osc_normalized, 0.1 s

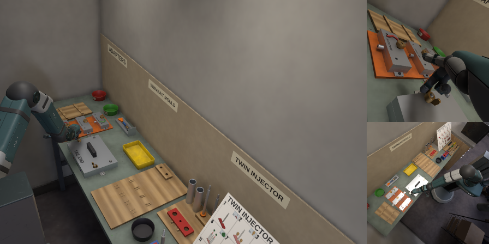R 546 -419 54, 26 -17 -95, 66 -69 30, 0, tips 52 87 90, 16 53 126, 6 44 75. Base. Camera -711 -75 1069, 63 -53 -57, -58 -81 12

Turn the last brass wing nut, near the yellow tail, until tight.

[-0.024, -0.065, -0.003, 0.000, 0.004, -0.034, 1.00, 0.001, -0.007, -0.006, 0.006, -0.001, -0.005, 0.000, 0.000, 0.000, 0.000, 0.000, 0.000]
